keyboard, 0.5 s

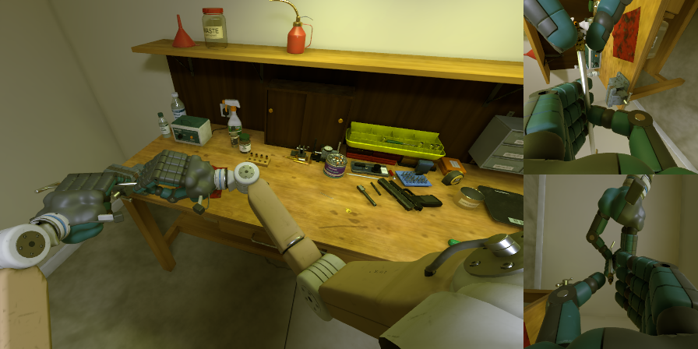R -305 407 446, -100 0 -7, 1 -100 -4, 18, tips 0 -23 180, 43 20 183, 14 20 183, -14 20 183, -43 20 183. L -425 445 426, -6 46 89, 3 89 -46, 0, tips 0 -24 153, 43 -43 185, 14 -43 185, -14 -43 185, -43 -43 185. Camera 694, 0 65 76, 100 0 0

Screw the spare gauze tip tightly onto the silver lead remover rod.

R> w2 i57 j4
